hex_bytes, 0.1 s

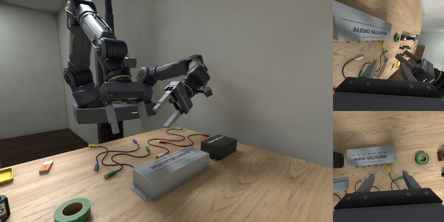R -98 119 446, 26 92 -29, -74 0 -67, 81. L -12 112 530, -60 59 -54, -44 -81 -40, 65. Camera 1061, 0 17 98, 100 0 0

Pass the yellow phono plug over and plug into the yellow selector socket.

done
